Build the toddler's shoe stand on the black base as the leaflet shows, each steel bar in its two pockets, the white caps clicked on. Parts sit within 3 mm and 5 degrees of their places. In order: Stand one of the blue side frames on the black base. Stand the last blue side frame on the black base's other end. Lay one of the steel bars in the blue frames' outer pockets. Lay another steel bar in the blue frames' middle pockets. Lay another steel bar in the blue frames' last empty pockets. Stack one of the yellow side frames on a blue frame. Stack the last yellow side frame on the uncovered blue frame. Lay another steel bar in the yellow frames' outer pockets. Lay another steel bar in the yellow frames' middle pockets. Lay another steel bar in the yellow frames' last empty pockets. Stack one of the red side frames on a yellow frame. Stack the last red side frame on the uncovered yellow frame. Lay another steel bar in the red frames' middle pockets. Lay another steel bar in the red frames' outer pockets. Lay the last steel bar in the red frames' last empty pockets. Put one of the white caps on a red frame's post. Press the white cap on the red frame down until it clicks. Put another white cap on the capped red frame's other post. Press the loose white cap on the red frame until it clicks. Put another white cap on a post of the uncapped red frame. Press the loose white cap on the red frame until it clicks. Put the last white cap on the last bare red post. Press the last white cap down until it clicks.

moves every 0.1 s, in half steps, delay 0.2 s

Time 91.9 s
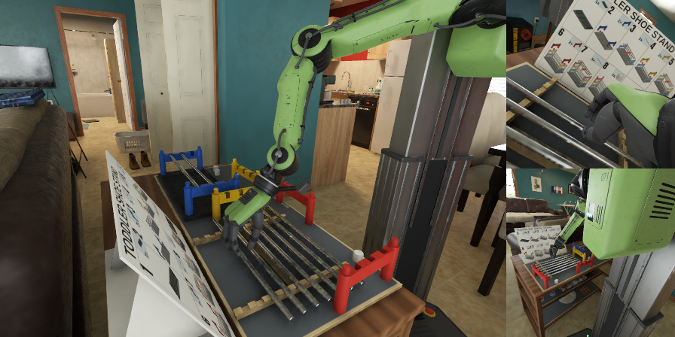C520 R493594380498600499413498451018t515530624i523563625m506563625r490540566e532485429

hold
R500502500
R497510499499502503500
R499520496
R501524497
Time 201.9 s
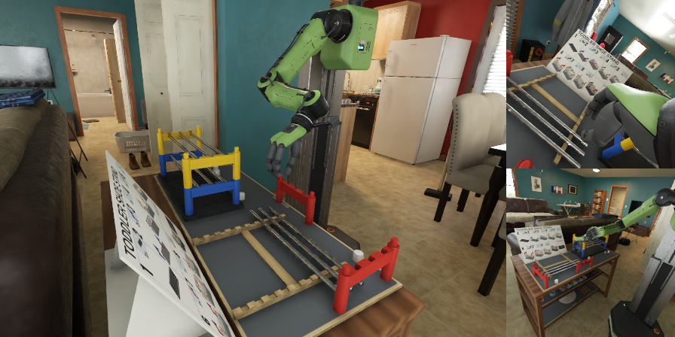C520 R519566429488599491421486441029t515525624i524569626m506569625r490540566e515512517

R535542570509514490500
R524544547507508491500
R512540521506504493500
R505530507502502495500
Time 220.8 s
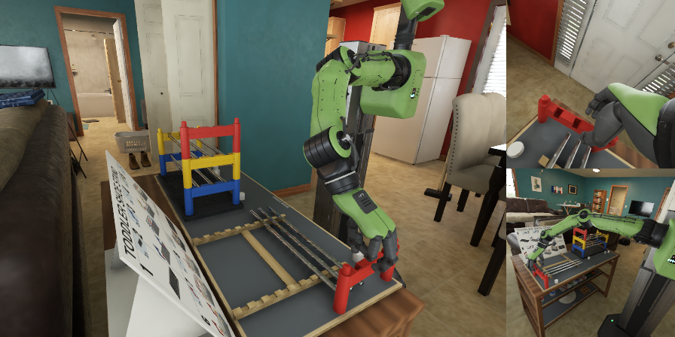C520 R553580357508599509556503417034t515522624i524571625m506572626r490540566e550496431

R501526502492500507500t500502500i500498500m500498500r500500501
R501528502492500507500t500505499i500496499m500496499r500500499
R501526502492500507500t500499500i500501500m500500501r500500501
R501520502494500507500t500498500m500502500
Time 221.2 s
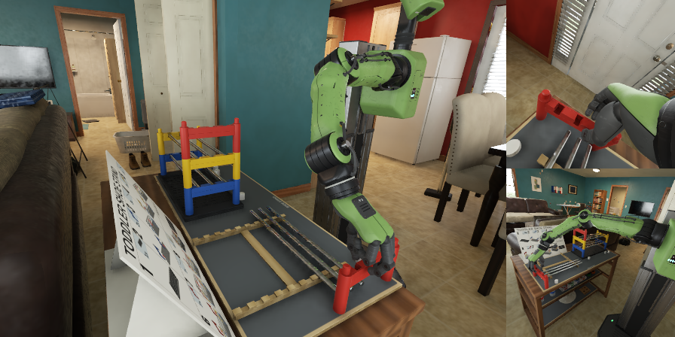C520 R553585357504600505555502417025t515527624i524567625m506567625r490540566e549497432

R502512499495500504500t500497501
R502506499
hold
hold
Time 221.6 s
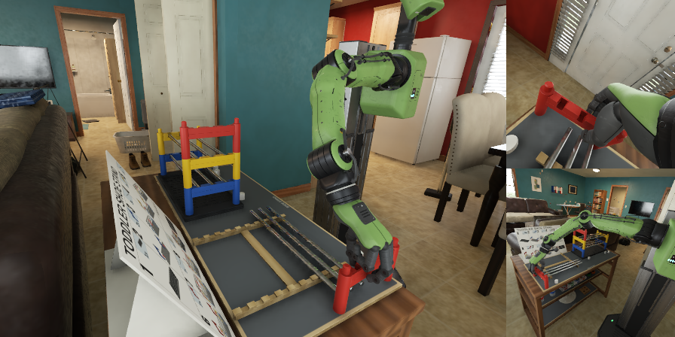C520 R553588357501600501555500417029t515525624i523569625m506569625r490540566e548498433

hold
Rt501513500i498494500m497493501
Rt501515499
Rt502517498i499493500m498493501
Rt502518496i499492499m500493501
Rt502521495
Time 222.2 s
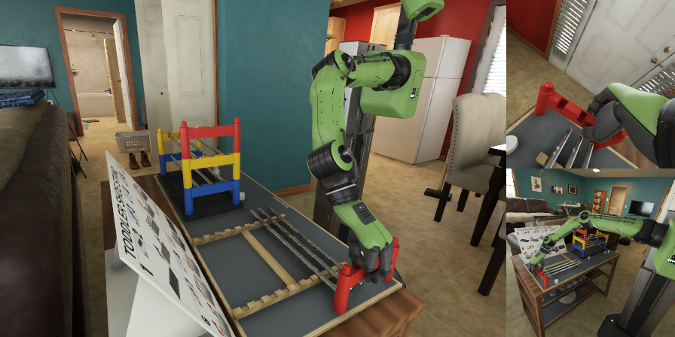C520 R553588357501600501555500417015t516535625i522564625m504564626r490540566e548498433

Rt502524492i499490498m500493500
Rt502525491m500491499
Rt501525490m500490497
Rt501525490
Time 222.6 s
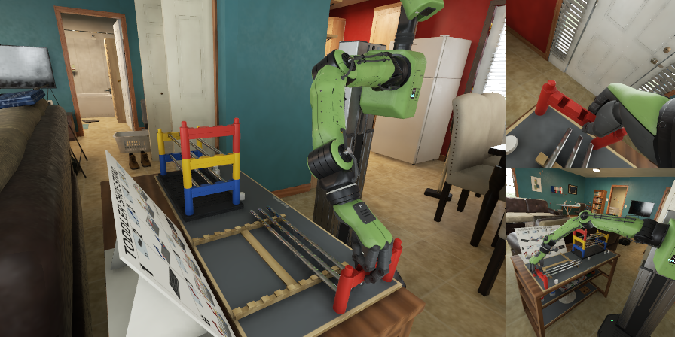C520 R553588357501600501555500417012t516538625i522566627m503565629r490540566e548498433

Rt500525490
hold
hold
R498500501
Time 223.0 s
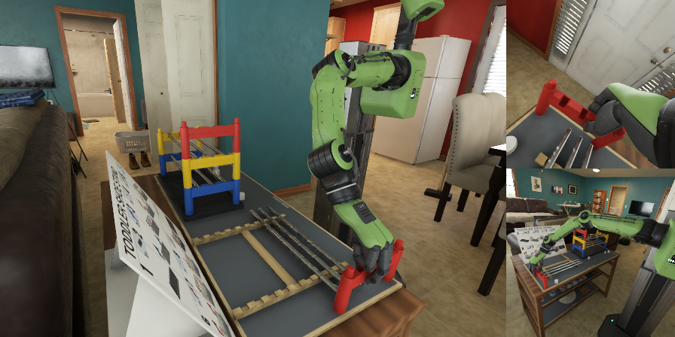C520 R553588357501600501555500417012t515540625i522567627m503567630r490540566e548498433

R498486501e500484500
R498470501e500468500
R501460502e500458500
R501466504e500466500
R503482501e500482500
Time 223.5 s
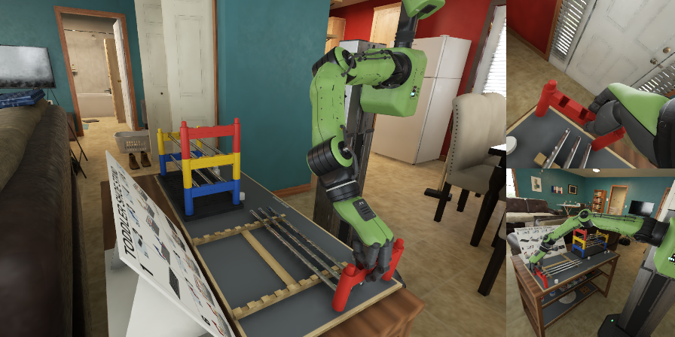C520 R553584357501600501555500417012t515540625i522567627m503567630r490540566e548493433

hold
R499500498
hold
hold
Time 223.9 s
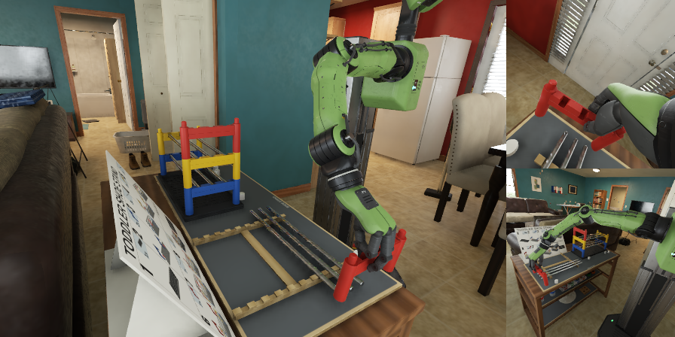C520 R553581357501600501555500417012t515540625i522567627m503567630r490540566e548491433

R497498492494506502500
R491498482490512502500
R486496473484518502500
R483494466480524503500
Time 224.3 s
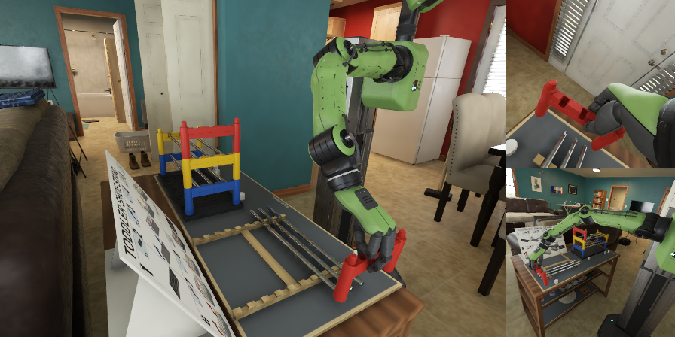C520 R552581356500600499553499415012t515540625i522567627m503567630r490540566e548491433

R480492463476528505500
R480490463476530505500
R478490463474530505500
R480488465474530505500
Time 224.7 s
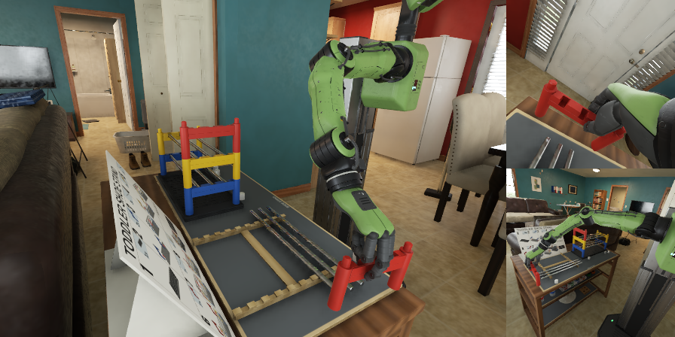C520 R548579348496599485538487408012t515540625i522567627m503567630r490540566e546493436

R479486467476530505500
R480482469476530505500
R481478471476530505500
R482476475476532505500
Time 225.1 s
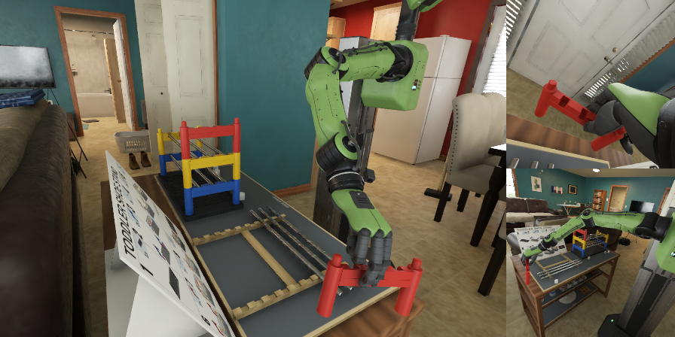C520 R543577341488595470519473406012t515540625i522567627m503567630r490540566e544497438

R483474477478532504500
R482472479479534506500
R483468478481534505500
R483464478482536504500
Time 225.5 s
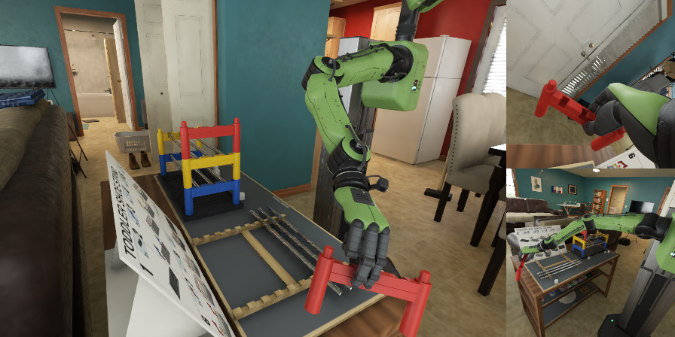C520 R539572335477588459499458409012t515540625i522567627m503567630r490540566e543504440

R483458478486536503500
R484452480488538502500
R483446483492538501500
R482440485493540498500
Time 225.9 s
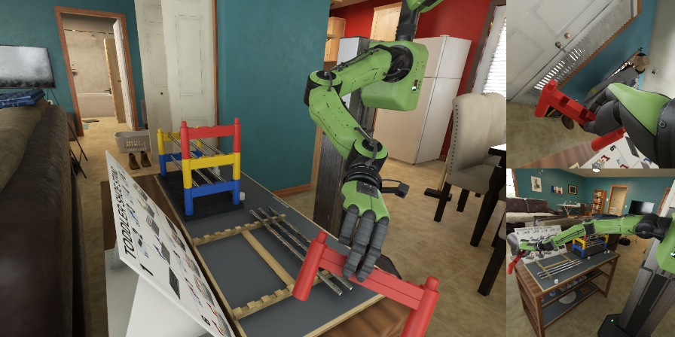C520 R535564331464583457478448418012t515540625i522567627m503567630r490540566e546513440

R479436491496540495500
R480432497498538494500
R479428501501538491500
R477424506502536489500
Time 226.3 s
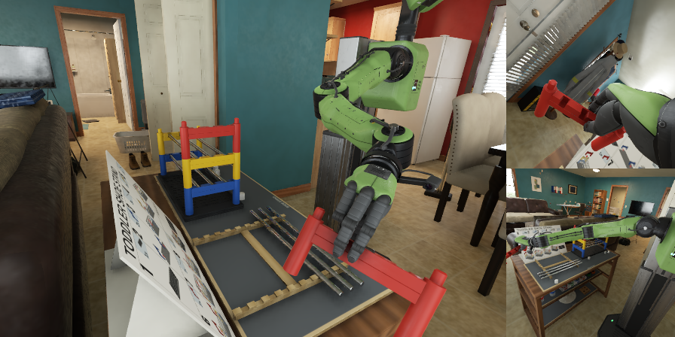C520 R531553328454582466455446429012t515540625i522567627m503567630r490540566e553516435

R473420512503536486500
R469418520505534483500
R467416527504534482500
R465412537503532480500
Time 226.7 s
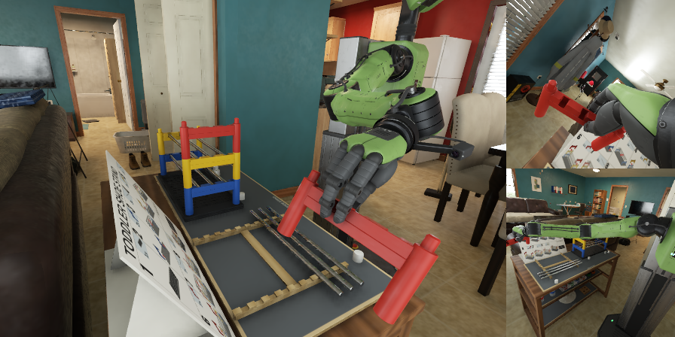C520 R526538330455587480434452442012t515540625i522567627m503567630r490540566e559512429

R463410544504532477500
R461412551504530475500
R460412558503528473500
R460414564501526474500
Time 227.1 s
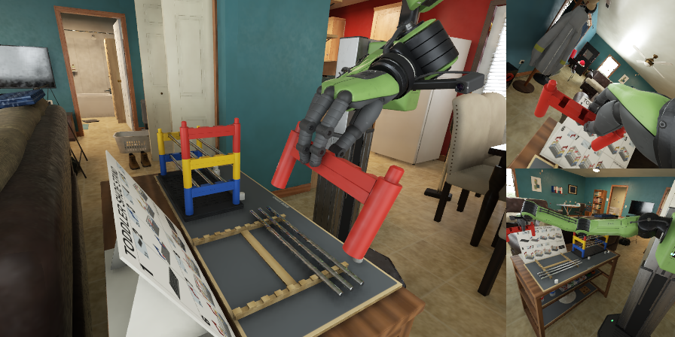C520 R520523337464593490418463456012t515540625i522567627m503567630r490540566e560506425

R460420566499522475500
R465432562498520477500
R473448553497514482500
R482464539500510487500
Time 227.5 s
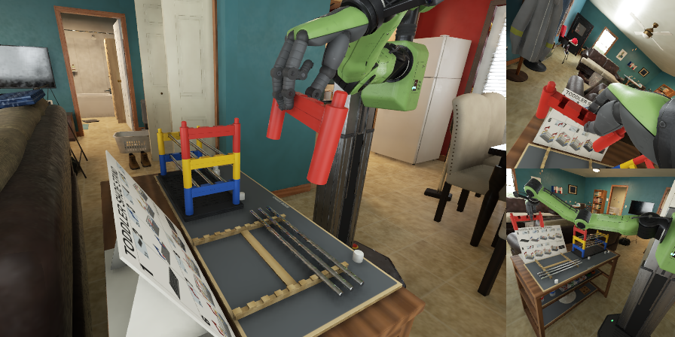C520 R512506350481598496406480472012t514540625i522567627m503567630r490540566e557495425

R491482521
R498494507499502498500
hold
R502500499
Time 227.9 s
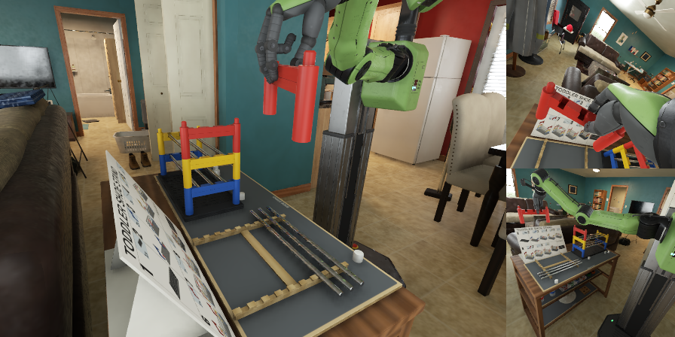C520 R508498358491599496403490480012t514540625i522567627m503567630r490540566e555490427

hold
hold
B501500498
B503500493
B506500484
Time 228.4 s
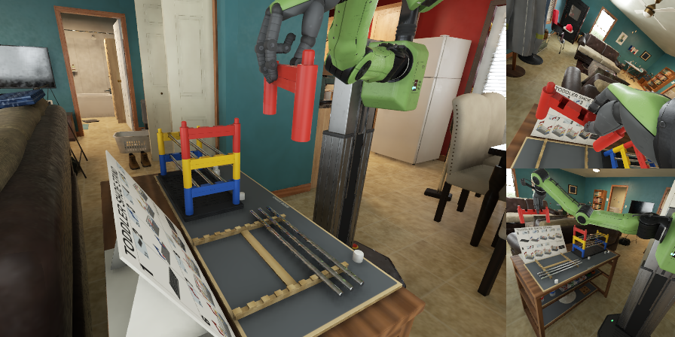C520 R508498358491599495403490480012t514540625i522567627m503567630r490540566e555490427

B510500475
R498498501 B513500466
B517499458
R499498503 B519499450
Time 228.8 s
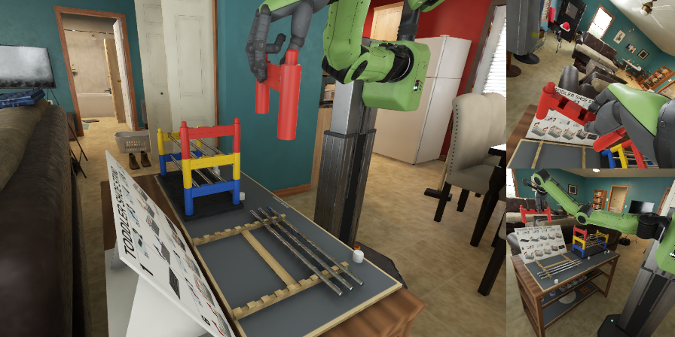C520 R503498361491599496402490484012t514540625i522567627m503567630r490540566e552490428

B522499444
B525499439
R498500501 B528498432
R500500500 B529498426
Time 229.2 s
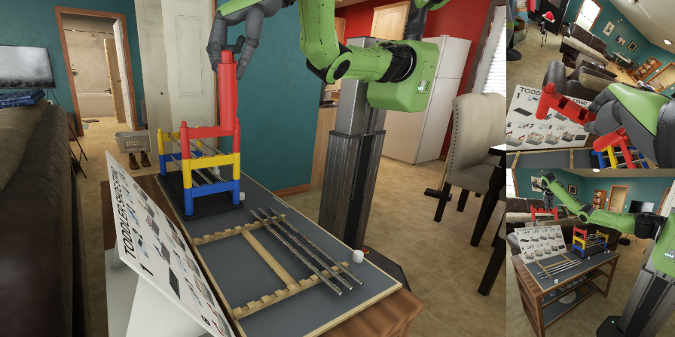C520 R482498376490599497401490499012t514540625i522567627m503567630r490540566e540490435

B531498422
R499498503 B532498419
R501498502 B534497415
B534497412
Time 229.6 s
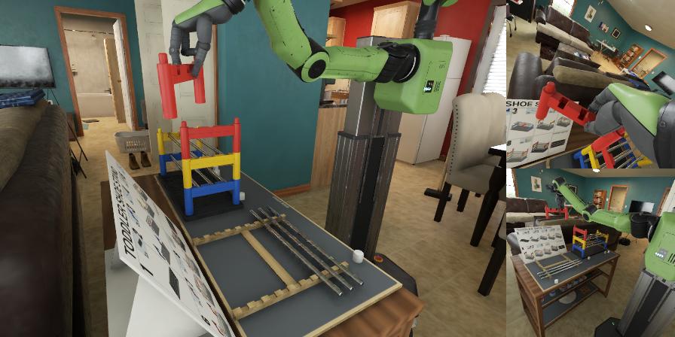C520 R459498400490599499403490520012t514540625i522567627m503567630r490540566e528490447

B535497412
B535497413
B535497413
B534497414
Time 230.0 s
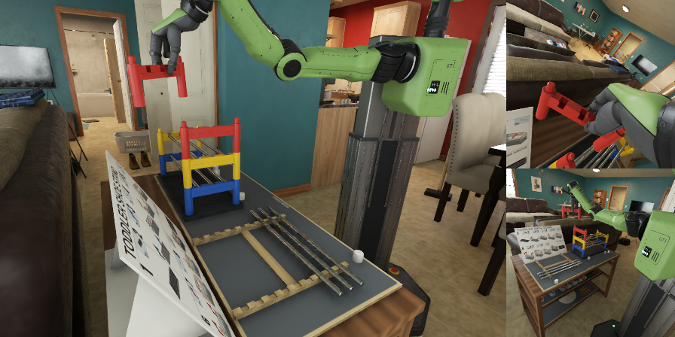C520 R438498435490599502411490544012t514540625i522567627m503567630r490540566e517490463

B533497417
B532497420
B531497425
B529498430
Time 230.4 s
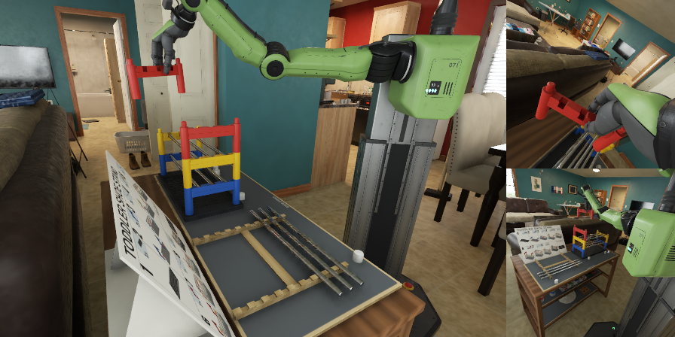C520 R428498468491599504422490562012t514540625i522567627m503567630r490540566e511490476

B526498436
B523498441
R502498499 B521498446
B519499454
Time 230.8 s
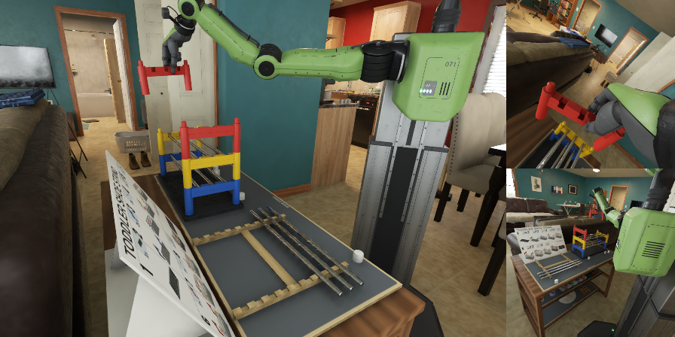C520 R425498504492599506438490578012t514540625i522567627m503567630r490540566e508490495

B515499462
R500500496 B512499470
B508499478
R502498499 B505499486
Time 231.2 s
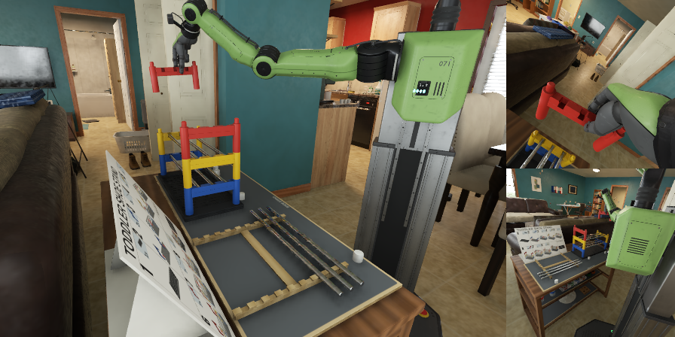C520 R427498523493599507448490585012t514540625i522567627m503567630r490540566e508490503

R501498497
hold
hold
R502498499
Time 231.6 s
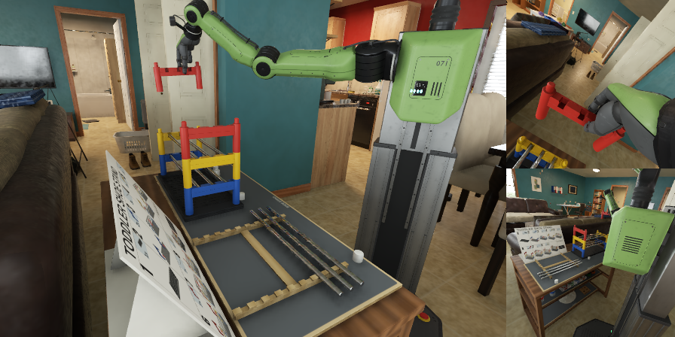C520 R428498528493599507451490587012t514540625i522567627m503567630r490540566e508490505

hold
hold
hold
B500500500
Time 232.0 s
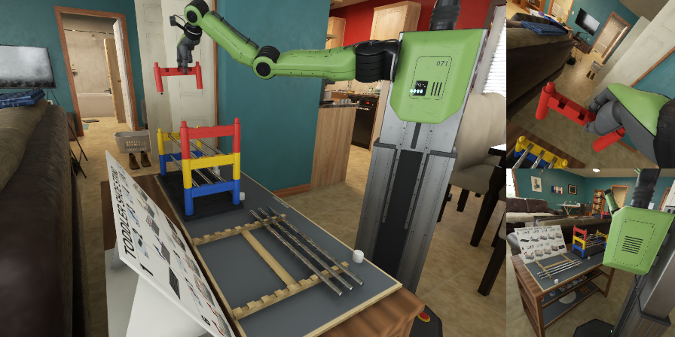C520 R428498528493599507451490587012t514540625i522567627m503567630r490540566e508490505

R502504499
R502514499e500516500
R500528500e500530500
R500542500e500540500
R502554499e499548498
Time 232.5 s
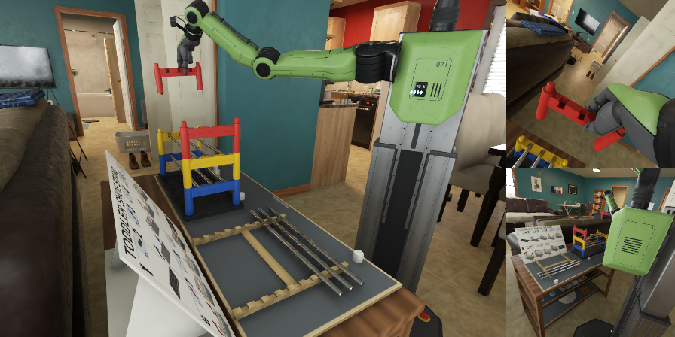C520 R428500528493599507451490587012t514540625i522567627m503567630r490540566e508493505

R502558499e499550498
R502552499e500548500
R504548499e500548500
R504546499e500546500
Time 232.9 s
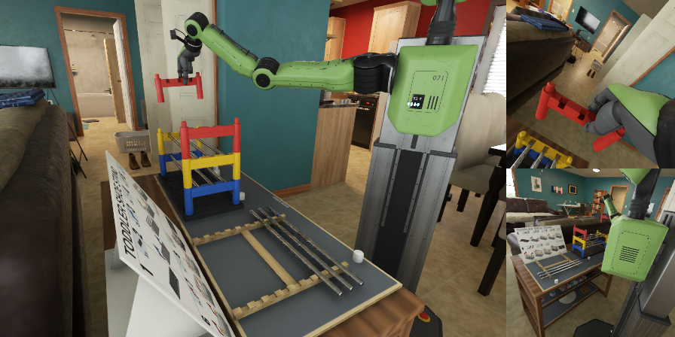C520 R428511528494600507451490587012t514540625i522567627m503567630r490540566e508503505

R504548500e500546500
R503548501e500546500
R503548501e500546500
R502546499e500546500
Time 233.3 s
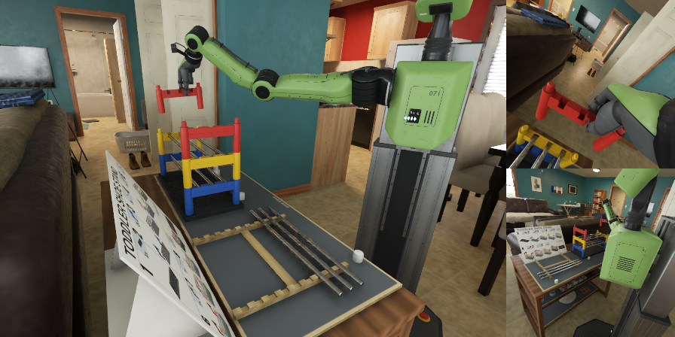C520 R428520528494600507451490587012t514540625i522567627m503567630r490540566e508511505

R504542499e500546500
R504534499e501544502
R503522501e501530502
hold
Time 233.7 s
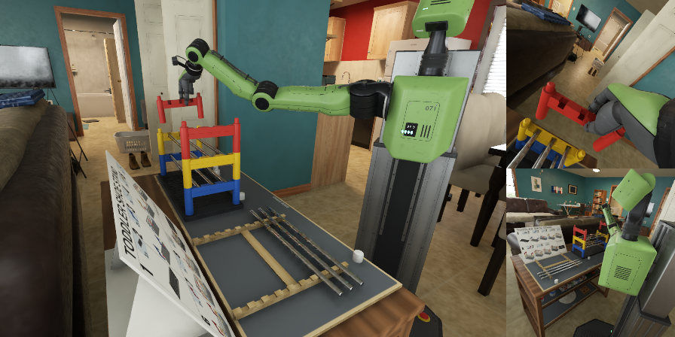C520 R428529528493599507451490587012t514540625i522567627m503567630r490540566e508521505

R502500499
hold
hold
hold
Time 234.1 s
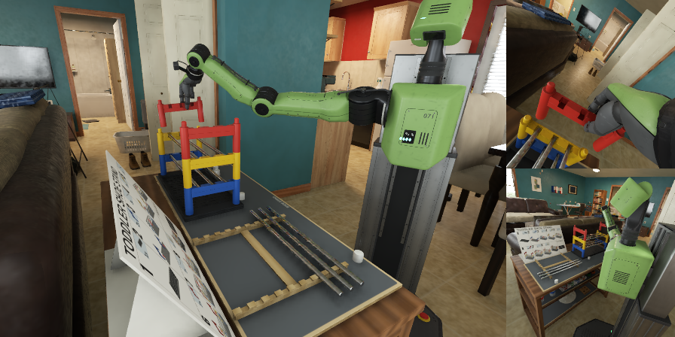C520 R428532528493599507451490587012t514540625i522567627m503567630r490540566e508524505

R498494488500500504500
R497486475498500507500
R497482469499498509500
R498482471499498509500
